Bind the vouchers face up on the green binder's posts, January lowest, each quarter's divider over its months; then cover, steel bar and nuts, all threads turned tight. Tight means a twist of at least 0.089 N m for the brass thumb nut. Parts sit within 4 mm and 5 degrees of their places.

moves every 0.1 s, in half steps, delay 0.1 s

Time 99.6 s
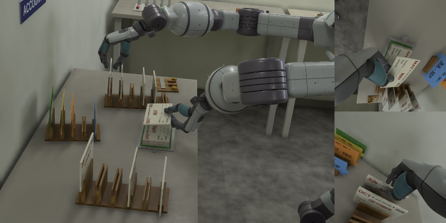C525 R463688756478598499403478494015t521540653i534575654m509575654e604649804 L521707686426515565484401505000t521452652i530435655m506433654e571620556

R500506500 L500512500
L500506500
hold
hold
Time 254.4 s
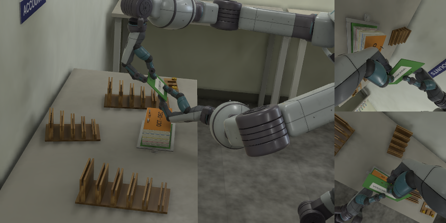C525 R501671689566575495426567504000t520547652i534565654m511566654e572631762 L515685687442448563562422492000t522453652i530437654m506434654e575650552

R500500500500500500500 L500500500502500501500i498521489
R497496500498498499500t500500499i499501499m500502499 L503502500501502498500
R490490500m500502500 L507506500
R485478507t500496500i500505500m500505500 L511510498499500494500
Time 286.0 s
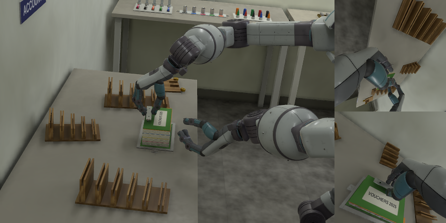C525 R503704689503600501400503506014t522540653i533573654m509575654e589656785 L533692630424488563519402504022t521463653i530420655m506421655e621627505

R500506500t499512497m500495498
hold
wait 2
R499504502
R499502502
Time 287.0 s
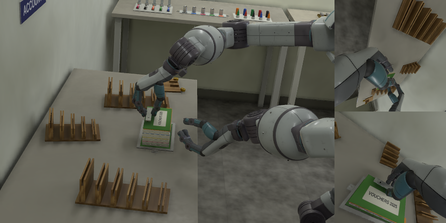C525 R502705689503600501400503506012t521541653i533573654m509574654e589657785 L533692630424488563519402504022t521463653i530420655m506421655e620627505

R502500497t502507498i500495499m500496499
R504500498
R506500499i499495499
R506502499t502507498i499494498m500496499
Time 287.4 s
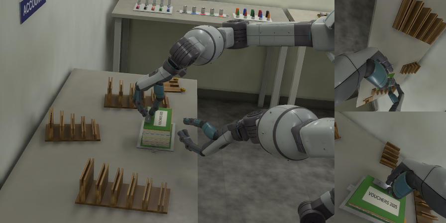C525 R502704689503600501400503506003t521548651i534571654m509571653e589657785 L533692630424488563519402504022t521463653i530420655m506421655e620627505

R504504501
R503504502t500499501i500496499m500498500
R500504503t500497501i500497499
hold
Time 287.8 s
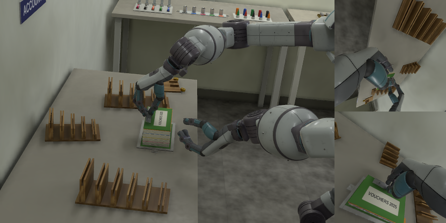C525 R502704689502600501400502506001t522550651i534571655m509571654e589657785 L533692630424488563519402504022t521463653i530420655m506421655e621627505

R500506500
hold
R501504498
R503504500
hold
R503504500
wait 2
R501502498
R500502497
hold
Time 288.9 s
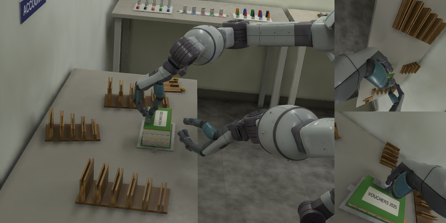C525 R502704689503600501400503506002t522548651i534570654m509571654e588657784 L533692630424488563519402504022t521463653i530420655m506421655e620627505

R502502497t500501500i499497499
R505502496m500498499
hold
R506502499
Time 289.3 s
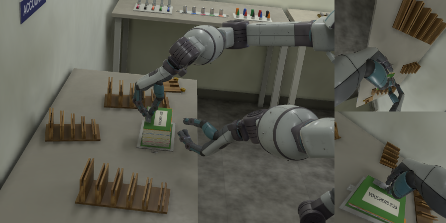C525 R502704689503600501400503506002t521548651i533570654m509571654e588657784 L533692630424488563519402504022t521463653i530420655m506421655e620627505

R506502502
R505504504
R505504504e503494507
R502504504
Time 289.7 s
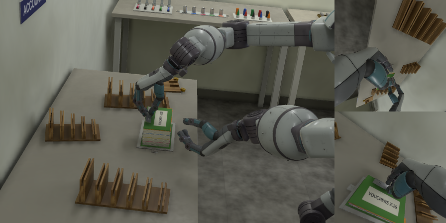C525 R502704689502600501400502506002t521549651i533571654m509571654e589656785 L533692630424488563519402504022t521463653i530420655m506421655e621627505

R500504503500500500500
R497504500
hold
R498504499
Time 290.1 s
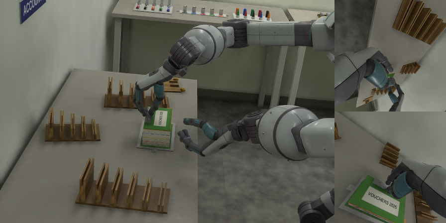C525 R502704689502600501400502506002t521548652i533570654m509570654e589656785 L533692630424488563519402504022t521463653i530420655m506421655e621627505

R501504498i500497500
hold
R504504501
hold
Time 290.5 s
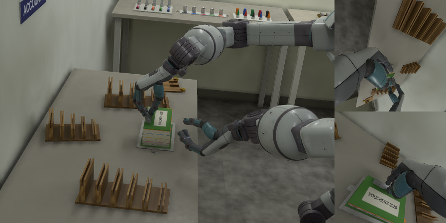C525 R502704689502600501400502506002t521547652i534569655m509570654e588656785 L533692630424488563519402504022t521463653i530420655m506421655e621627505

hold
hold
R502502497
hold
R504502495
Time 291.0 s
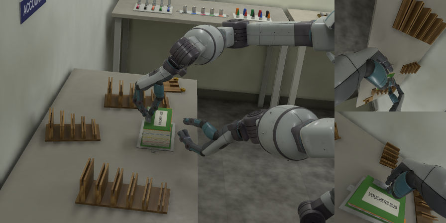C525 R502704689502600501400502506001t521548652i534570655m509570654e588656785 L533692630424488563519402504022t521463653i530420655m506421655e621627505

R507502497
R508502499
R509504501
R505504504
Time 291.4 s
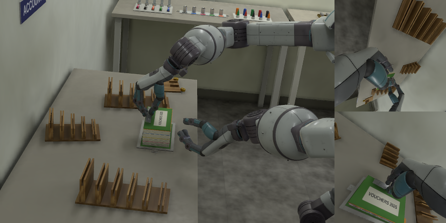C525 R503704689502600501400502506002t521549651i534571655m509571654e589656785 L533692630424488563519402504022t521463653i530420655m506421655e621627505

R504504505
R501504506
R498504503
R496504499
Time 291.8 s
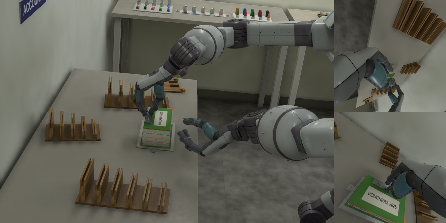C525 R502704689502600501400502506000t521549651i534569655m509570653e589656785 L533692630424488563519402504022t521463653i530420655m506421655e621627505

R496502495t501501500i499497499m499498500
R499500494t501502500
R502500494t500496502i500500501m500501502
Rt499499502i501498501m500498501
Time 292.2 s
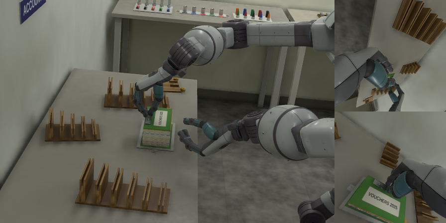C525 R502705689502600501400502506000t522549652i533567654m509568654e588657784 L533692630424488563519402504022t521463653i530420655m506421655e621627505

R503500500t500501501m501496500
Rt500504501m500496500
R502500504t500502499i499498499m500498499
Rt501506498i499497499m499496498
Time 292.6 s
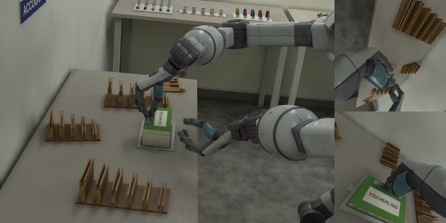C525 R502705689502600501400502506000t521549654i534564655m509568656e588656785 L533692630424488563519402504022t521463653i530420655m506421655e621627505

Rt501510496i499495498m499494496
Rt501510496i499495498m499493496
R500498500t501506498i499497499m500495497
R502488501t501497500i500504500m500502499
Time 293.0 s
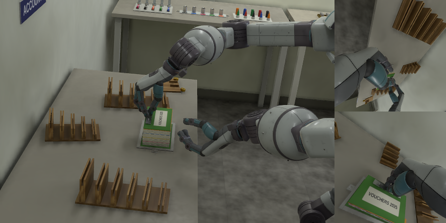C525 R502705689502600501400502506000t521553652i534564654m509567655e589657785 L533692630424488563519402504022t521463653i530420655m506421655e621627505

R504474505t500485502i502514501m500512500
R506460522t500479501i501517501m500514500
R510458544500502500500i500516500m500515501
R516464578t500490500i499510499e541476556
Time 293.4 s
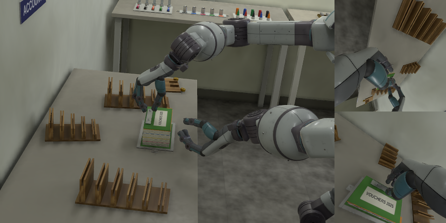C525 R503698693502600501400502506025t521535653i534580655m509580654e590654788 L533692630424488563519402504022t521463653i530420655m506421655e621627505

R524474601499504502500e557478571
R528486616499504502500e574480582
R528496619502504501500e577488578
R526500617502504501500e579488572
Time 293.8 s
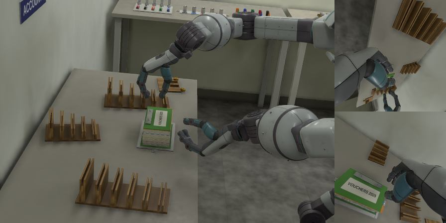C525 R508695714501600501400501509034t521531653i534585654m509585655e603650803 L533692630424488563519402504022t521463653i530420655m506421655e621627505

R526502615500506500500e583486570
R526500617500506500500e585484563
R526500617500504500500e586482559
R529500617500504500500e586480555
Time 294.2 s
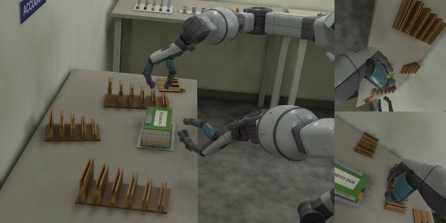C525 R513695737500600500401500512034t521531653i534585654m509585655e620647817 L533691630424488563519402504022t521463653i530420655m506421655e621627505

R528502619500504500500e587482550
R526500617500504503500e586478545
R526500617502504501500
R528500616502506501500
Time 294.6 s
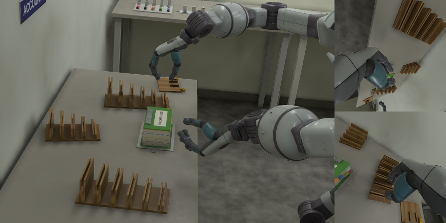C525 R519695761499600501401499515034t521531653i534585654m509585655e637643826 L533692630424488563519402504022t521463653i530420655m506421655e621627505

R528500616
R528502616499504502500
R526500617499504502500
R528502616500506500500
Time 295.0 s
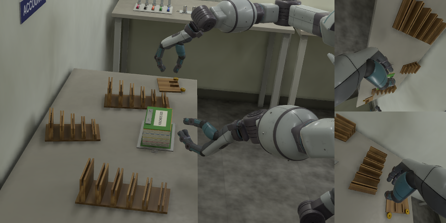C525 R524695784498600500402498518034t521531653i534585654m509585655e653639832 L533692630424488563519402504022t521463653i530420655m506421655e621627505

R526500617502506501500e566474515
R526500617e562472513
R528504616500504503500
R527518610499504502500
